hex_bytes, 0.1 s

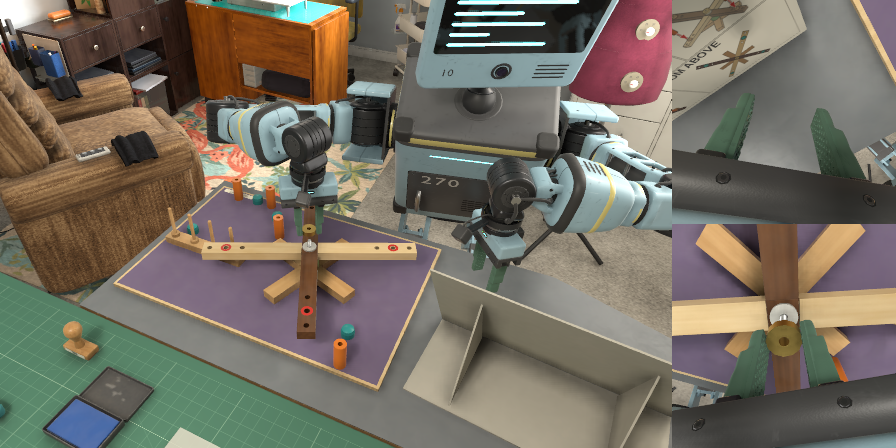R -49 661 818, 0 100 0, -98 0 -18, 29. L 292 668 689, 0 100 1, -23 -1 97, 51. Base. Camera 798, 1 62 78, 100 -1 0

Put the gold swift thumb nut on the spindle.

7FE7FE842800800800FC8800800800800800800882800800800
